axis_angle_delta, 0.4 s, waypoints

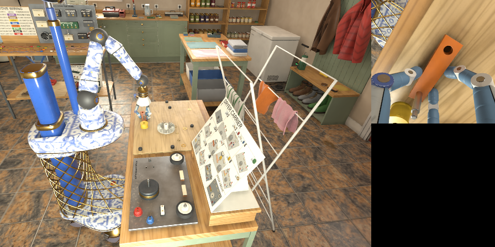R 359 117 24, -1 0 -100, 99 11 -1, 40, tips 0 -28 147, 24 15 146, -24 14 147. Base. Camera 378 -1195 837, 16 81 -56, 98 -17 4

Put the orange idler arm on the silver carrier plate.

position: 0.1 -0.1 1.6; rotation: 0.10 -0.05 -0.99 0.3; gripper: 1.8; thumb: 0.0 0.8 -0.2; index: -0.8 -0.5 -0.3; middle: 0.7 -0.5 -0.3
